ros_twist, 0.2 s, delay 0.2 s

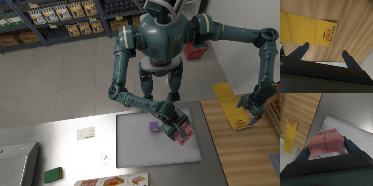R 569 -4 231, 22 36 -91, 59 -79 -17, 96. L 497 394 115, 23 -4 -97, 97 4 23, 110. Base. Camera 726 -144 977, -47 -4 -88, 10 99 -10

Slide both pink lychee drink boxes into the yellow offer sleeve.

right_twist: {linear: {x: -0.126, y: 0.154, z: 0.008}, angular: {x: 0.38, y: -0.51, z: 0.36}}
right_gripper: {position: 0.075}
left_twist: {linear: {x: -0.035, y: -0.167, z: 0.118}, angular: {x: -0.40, y: 0.31, z: -0.54}}
left_gripper: {position: 0.110}
cmd_vel: {linear: {x: 0.000, y: 0.000}, angular: {z: 0.00}}
